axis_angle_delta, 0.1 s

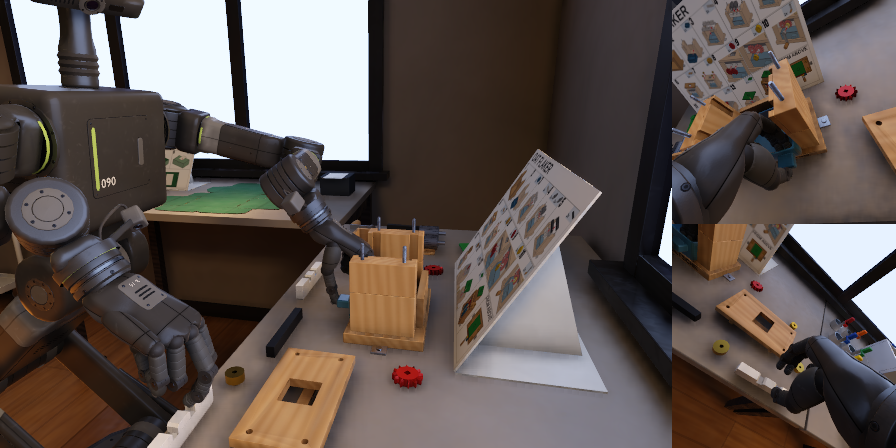R 411 -344 70, 0 0 -100, 100 5 0, 27, tips 15 26 124, 24 68 125, 6 68 125, -10 40 66, -21 39 60. L 539 -41 49, 1 -15 -99, -97 -25 3, 19, tips 6 -24 124, 22 -56 123, 6 -60 122, -10 -42 56, -22 -42 51. Base. Camera 699 -708 377, -25 93 -28, 97 25 -2

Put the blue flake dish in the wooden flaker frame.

right position: 0.0 0.0 0.0; gripper: 2.8; thumb: -0.1 0.0 0.0; index: 0.0 0.0 0.0; middle: 0.0 0.0 0.0; little: 0.0 0.0 0.0
left position: 1.0 0.2 0.0; rotation: -0.65 -0.17 0.74 0.6; gripper: 0.5; thumb: 1.0 -3.0 -0.9; index: -0.1 0.7 -0.2; middle: -0.1 1.3 -0.6; ring: 0.0 0.0 0.0; little: 0.0 0.0 0.0
base: 0.0 0.0 0.0
